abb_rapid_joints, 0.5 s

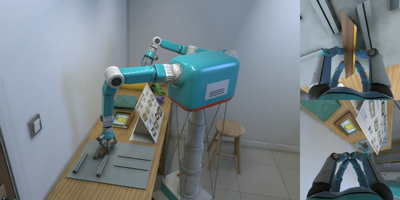R joints 85 5 -46 52 91 -80 -89, 491 144 397, -13 57 -81, -81 41 41, 5, tips 0 -9 124, 9 0 123, 0 9 123, -9 0 123. L joints 43 96 -118 98 -89 13 81, 145 616 49, 0 1 -100, 29 96 1, 34, tips 0 22 122, 25 0 122, 0 -25 122, -24 0 122. Torso joints 579. Base. Camera -1107 1143 1079, 74 -49 -46, -54 -84 4
T_ROB_R: MoveAbsJ [85.1,5.2,-46.5,52.2,90.9,-80.4,-89.2], vmax, fine, tool0;
T_ROB_R: g_MoveTo 5.3;
T_ROB_R: Set_thumb [0.0,-9.5,123.6];
T_ROB_R: Set_index [9.0,0.0,123.0];
T_ROB_R: Set_middle [0.0,9.3,123.2];
T_ROB_R: Set_ring [-9.0,0.0,123.0];
T_ROB_L: MoveAbsJ [42.6,96.4,-118.4,98.4,-88.8,12.5,80.9], vmax, fine, tool0;
T_ROB_L: g_MoveTo 33.7;
T_ROB_L: Set_thumb [0.0,22.5,121.5];
T_ROB_L: Set_index [25.1,0.0,121.9];
T_ROB_L: Set_middle [0.0,-24.6,122.1];
T_ROB_L: Set_ring [-23.8,0.0,122.2];
Set_torso [579.4];
Set_base [0.0,0.0,0.0];

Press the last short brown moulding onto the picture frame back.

T_ROB_R: MoveAbsJ [85.1,5.3,-46.5,52.3,90.9,-80.4,-89.2], vmax, fine, tool0;
T_ROB_R: g_MoveTo 4.1;
T_ROB_R: Set_thumb [0.0,-9.1,123.0];
T_ROB_R: Set_index [9.2,0.0,123.1];
T_ROB_R: Set_middle [0.0,8.7,122.9];
T_ROB_R: Set_ring [-9.2,0.0,123.1];
T_ROB_L: MoveAbsJ [53.0,93.9,-111.2,102.2,-94.7,29.1,66.8], vmax, fine, tool0;
T_ROB_L: g_MoveTo 19.1;
T_ROB_L: Set_thumb [0.0,-7.7,101.2];
T_ROB_L: Set_index [-16.8,0.0,90.0];
T_ROB_L: Set_middle [0.0,16.2,90.2];
T_ROB_L: Set_ring [17.9,0.0,89.4];
Set_base [-0.1,0.1,0.0];
